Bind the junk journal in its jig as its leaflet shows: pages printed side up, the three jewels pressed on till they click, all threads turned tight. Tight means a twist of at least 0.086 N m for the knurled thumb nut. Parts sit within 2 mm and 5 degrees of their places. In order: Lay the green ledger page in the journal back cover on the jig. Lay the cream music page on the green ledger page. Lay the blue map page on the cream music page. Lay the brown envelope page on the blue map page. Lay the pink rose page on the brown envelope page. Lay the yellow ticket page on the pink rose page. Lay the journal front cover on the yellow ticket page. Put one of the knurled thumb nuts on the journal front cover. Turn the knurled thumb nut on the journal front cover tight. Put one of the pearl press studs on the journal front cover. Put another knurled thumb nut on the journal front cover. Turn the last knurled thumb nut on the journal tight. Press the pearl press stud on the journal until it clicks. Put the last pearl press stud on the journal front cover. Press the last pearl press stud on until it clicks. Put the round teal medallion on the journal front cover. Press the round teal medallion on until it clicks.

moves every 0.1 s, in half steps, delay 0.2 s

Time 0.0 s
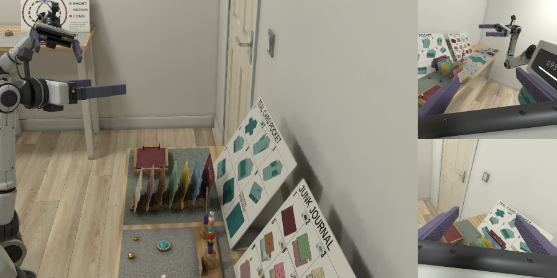C528 R437612527566520572575482436128e382671463 L378626628536516408417462460128e298665682

hold
B500500495
B500500482
B500500466
R501500497 L501500497 B500500451
R500500496 B500500441
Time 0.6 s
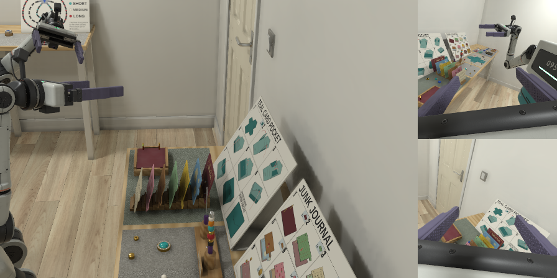C528 R435612520570520568571482432128e376671459 L382627625531516406414462465128e305665682

B500500436
L502500499 B500500437
B500500443
L500500500 B500500453
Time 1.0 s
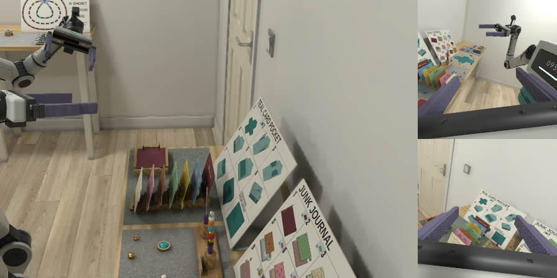C528 R425612496582520554557482420128e356671448 L393626609513516402409462482128e328665680

B500500467
R499500503 L499500503 B500500484
R502500504 B505500500
R502500504 L499500503 B516500512
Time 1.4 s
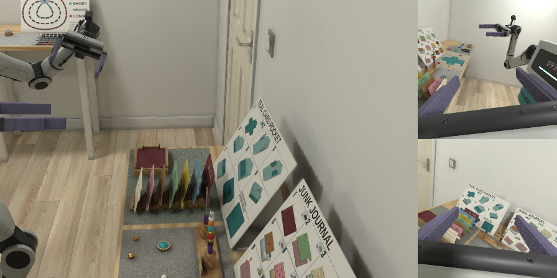C528 R417612484587520545548482414128e344671443 L398626599502517401408462492128e341665677

B529501521
B541501529
L502502504 B551501535
R504500503 B557502539
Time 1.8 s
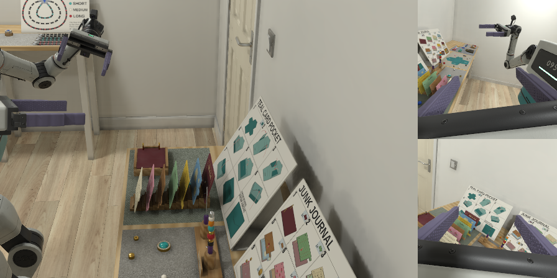C528 R437612495583520551555482418128e362671448 L408626609510517402409462484128e345665681

B560502541
B558502541
B553502538
B546502532
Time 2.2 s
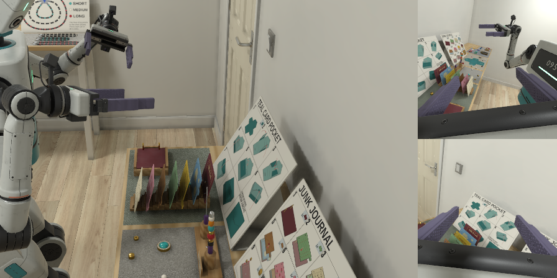C528 R466612516577521560563482425128e401670462 L425627626521516404411462474128e355665691

B536501525
B523501516
R495498496 L498498496 B509500507
hold
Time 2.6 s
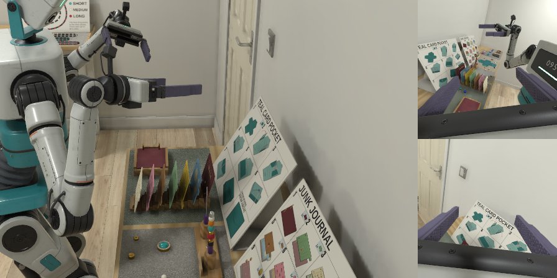C528 R486612534572521566569482430128e425670474 L436627639528516406414462467128e360665699

hold
hold
hold
hold
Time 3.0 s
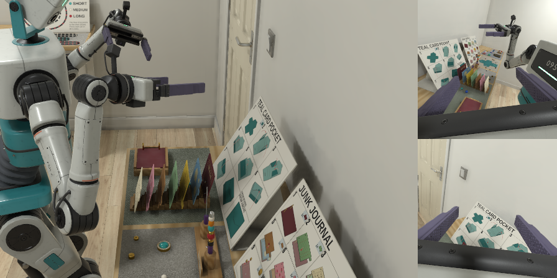C528 R485612533572520566569482430128e425670474 L436626639528516406413462467128e360665699

hold
R514528506494494505460 L507510492511500495484
R531558513488488511460 L515520481523502488500
R547584517485484514460 L525530469537504484500
R556602518480482517460 L531540464547504478500
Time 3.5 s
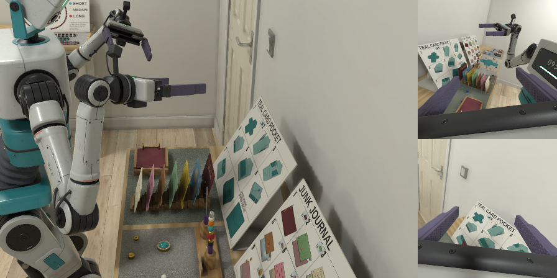C528 R488616534569525568572482433126e424671474 L437628637529521407412467465128e362664699

R559610519479480520460 L535544462553504475500
R556612518477480521460 L537544463554504475500
R558612517476480519460 L537544463556504474500
R558610517476478519460 L538542465556504474500
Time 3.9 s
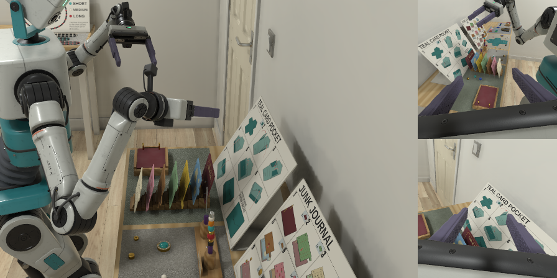C528 R500638538554544572584484447084e424669472 L444637629532548418408496462112e373657699

R554608517475476522465 L539540467554504475500
R543606514473474523500e559446501 L537538467553504475500
R505576502471470526500e561446509 L537538467553504475500
R459538490466466531500e555442510 L539536467554504475500
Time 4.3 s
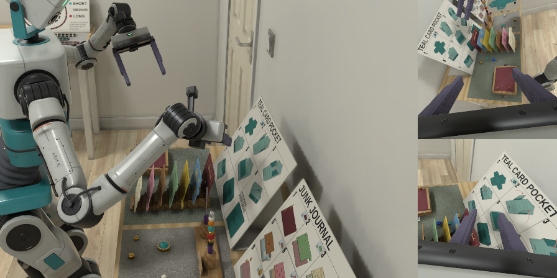C528 R512663542531564570594491467048e434658470 L452646621541571442409530471112e385649696

R416496476467464532500e541436501 L538534465555504472500
R390470469470464533500e526426489 L539532467553504473500
R389476467473466530500e511430483 L537530467553504475500
R404496470478470527500e502450486 L536528470549504477500
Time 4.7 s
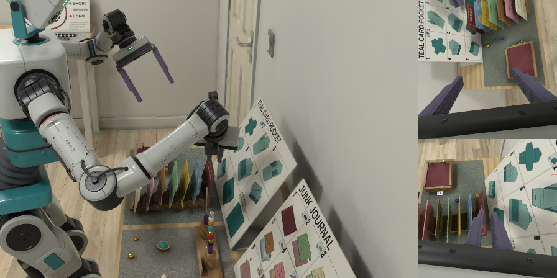C528 R497668539491584554599513497017e443644470 L462655612558578476419559496112e398642688

R442524483487482518500e492464484 L528522477537504481500
R479544495e488480486 L519514484527502486500
R496534500e491494491 L509506491514500493500
Re496500497 L503502496
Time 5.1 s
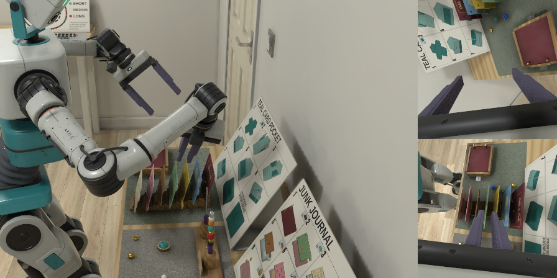C528 R483671535473587541596525508017e442635466 L468660607568573496428568516112e407636678

hold
hold
hold
hold
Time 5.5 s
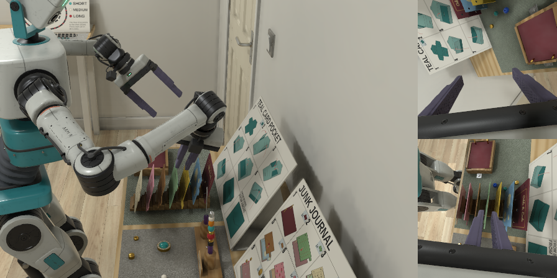C528 R483674535473587542596526509017e441635466 L469660607569572499429568518112e408636677

R494520505
R488542511500498500500
R484550513
R484552513
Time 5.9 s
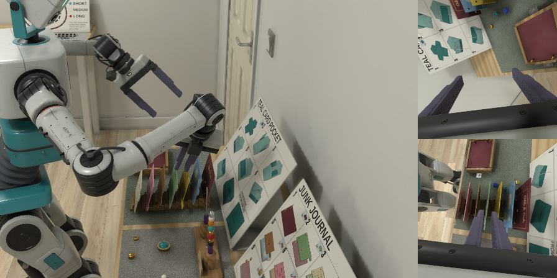C528 R482678536473587541596526509017e440636465 L468660607569572499429568518112e408636677

R485550510
R488542508
R494524505
hold
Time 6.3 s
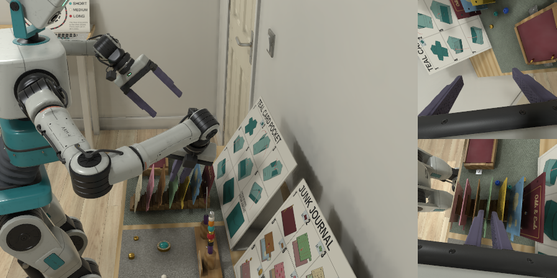C528 R478689538473587541596526509017e438636464 L468660607569572499429568518112e408636677

hold
hold
R500500500500500500483
hold
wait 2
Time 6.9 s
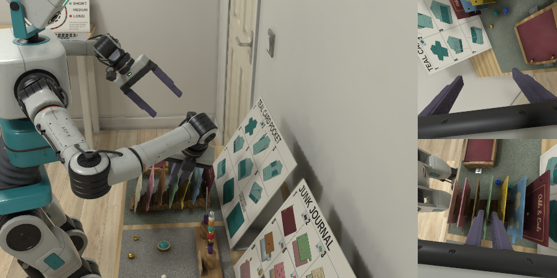C528 R478690539473587541596526509016e438636464 L468660607569572499429568518112e408636677

R500500500
hold
R503488501 L503502501
R510466502 L504504500
R513444509 L504508500
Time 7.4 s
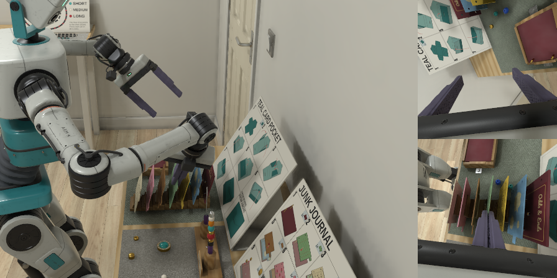C528 R478689539473587541596526509001e438636464 L469661607569572499429568518112e408636677

R516430519 L507508501
R516426532501502502500 L510510502
R516424545500502504500e552510550 L510512502
R513440556503502510500e553496551 L509512500
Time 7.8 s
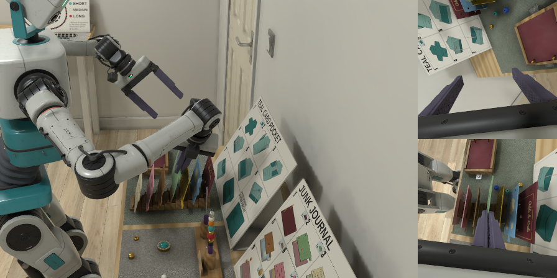C528 R482675543473587542596526509001e444639470 L470662607569572499429568518112e408637677

R505470572505506518500e547498552 L511512499
R499494577506510526500e538514552 L512512501
R497508578507512530500e532524553 L512514501
R496514576508510529500 L512512501
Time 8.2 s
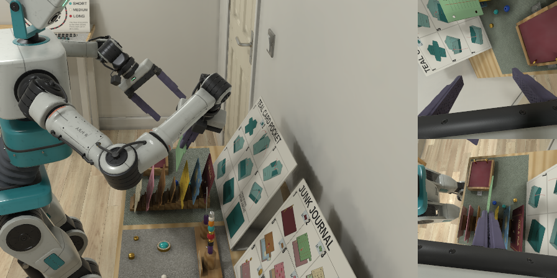C528 R483666556465583544593536507001e455640482 L472665607569572499429568518112e407638677

R495514574508510529500 L509510500
R495514574508512529500 L507508501
R498514575507512528500 L507508501
R497514569506510526500 L506508499
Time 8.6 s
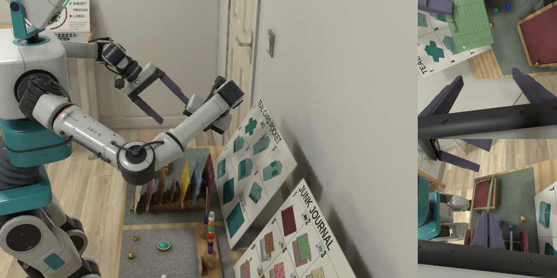C528 R483669572451570552582557502001e461646493 L475667607569572499429568518112e407639677

R497510560506508524500 L504506500
R499508538504506516500 L502504499
R499502516503504505500 L502502499
hold
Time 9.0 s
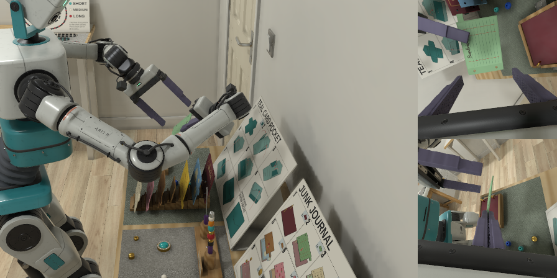C528 R482672587442557558570572500001e463651503 L476669607569572499429568518112e407640677

hold
R502500499
L503504501501500502492
L510510502
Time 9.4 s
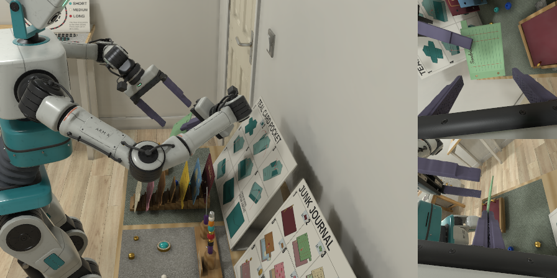C528 R482672588442556560569572499001e463651503 L476669607569572499429568518112e407640676

L516514501
L517518498
L515516499
L513514500
